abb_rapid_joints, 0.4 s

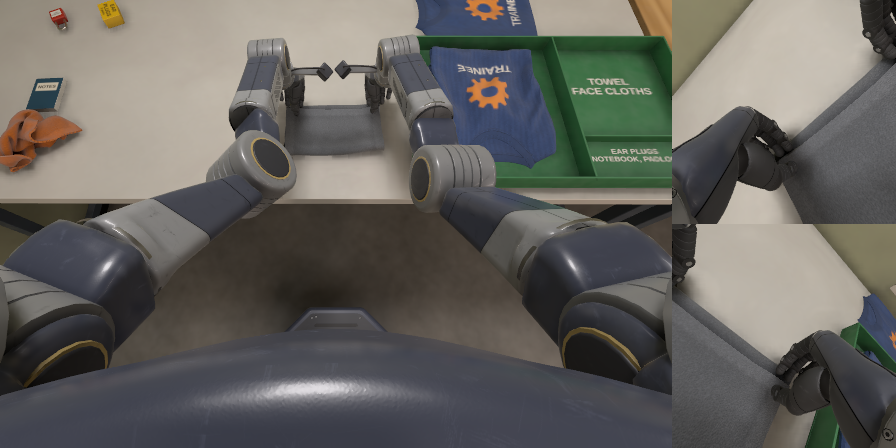R joints -12 55 11 20 -11 -46 4, 685 -94 34, -15 -2 -99, 98 10 -15, 13, tips 15 34 124, 20 63 125, 4 61 125, -12 59 121, -28 61 110. L joints -20 57 53 23 -40 -45 -8, 679 99 33, -15 1 -99, -98 11 16, 13, tips 15 -33 124, 20 -62 125, 4 -62 125, -13 -60 122, -27 -62 109. Torso joints 684. Base. Head 0 69. Camera 92 0 719, 36 0 -93, 0 -100 0
T_ROB_R: MoveAbsJ [-12.2,55.4,10.5,19.8,-11.1,-46.5,3.7], vmax, fine, tool0;
T_ROB_R: g_MoveTo 13.2;
T_ROB_R: Set_thumb [15.0,33.5,123.9];
T_ROB_R: Set_index [20.5,62.6,124.7];
T_ROB_R: Set_middle [3.9,60.9,125.0];
T_ROB_R: Set_ring [-12.2,58.5,121.2];
T_ROB_R: Set_little [-27.9,60.6,109.6];
T_ROB_L: MoveAbsJ [-19.7,57.3,52.9,23.4,-40.3,-44.8,-8.4], vmax, fine, tool0;
T_ROB_L: g_MoveTo 13.5;
T_ROB_L: Set_thumb [15.4,-33.2,124.3];
T_ROB_L: Set_index [20.4,-61.5,124.7];
T_ROB_L: Set_middle [4.4,-61.8,125.3];
T_ROB_L: Set_ring [-12.7,-60.1,121.7];
T_ROB_L: Set_little [-27.5,-61.8,109.2];
Set_torso [683.8];
Set_base [0.0,0.0,0.0];
Set_head [0.0,68.7];

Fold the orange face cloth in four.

T_ROB_R: MoveAbsJ [-12.2,55.1,10.4,19.7,-11.3,-44.8,3.9], vmax, fine, tool0;
T_ROB_R: g_MoveTo 25.7;
T_ROB_R: Set_thumb [15.0,26.5,123.9];
T_ROB_R: Set_index [20.5,67.6,124.7];
T_ROB_R: Set_middle [3.9,67.9,125.0];
T_ROB_R: Set_ring [-12.2,67.5,121.2];
T_ROB_R: Set_little [-27.9,69.4,109.6];
T_ROB_L: MoveAbsJ [-19.7,57.0,52.7,23.2,-40.2,-42.9,-8.2], vmax, fine, tool0;
T_ROB_L: g_MoveTo 26.2;
T_ROB_L: Set_thumb [15.4,-26.2,124.3];
T_ROB_L: Set_index [21.4,-67.5,125.7];
T_ROB_L: Set_middle [4.4,-67.8,125.3];
T_ROB_L: Set_ring [-12.7,-68.1,121.7];
T_ROB_L: Set_little [-27.5,-69.8,109.2];
Set_base [0.1,0.0,0.0];
Set_head [0.0,68.6];
